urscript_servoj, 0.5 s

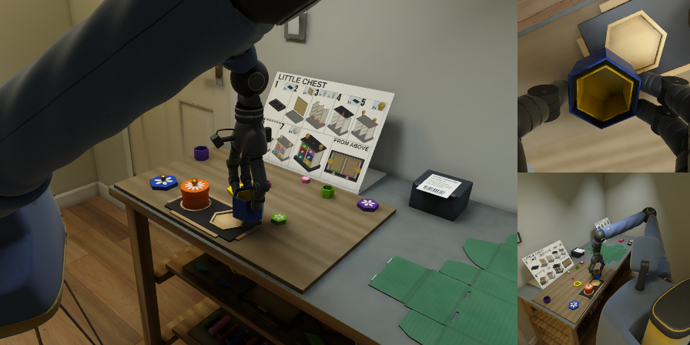R joints 132 32 -114 127 -69 27 91, 583 -104 105, 1 0 -100, -3 100 0, 62, tips 0 -43 176, 15 41 178, -15 41 178. Torso joints 430. Base. Camera 300 -876 545, 33 84 -42, 93 -36 2
servoj([2.2987, 0.5635, -1.9828, 2.2185, -1.2031, 0.4739, 1.5876])
rq_move(152)
set_thumb([0.000, -0.043, 0.176])
set_index([0.015, 0.041, 0.178])
set_middle([-0.015, 0.041, 0.178])
set_torso([0.430])
set_base([0.000, 0.000, 0.0000])

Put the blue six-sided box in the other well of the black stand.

servoj([2.2902, 0.5352, -1.9346, 2.2474, -1.1936, 0.4905, 1.7361])
rq_move(176)
set_thumb([0.000, -0.030, 0.174])
set_index([0.015, 0.032, 0.176])
set_middle([-0.015, 0.032, 0.176])
set_base([0.000, 0.000, 0.0004])
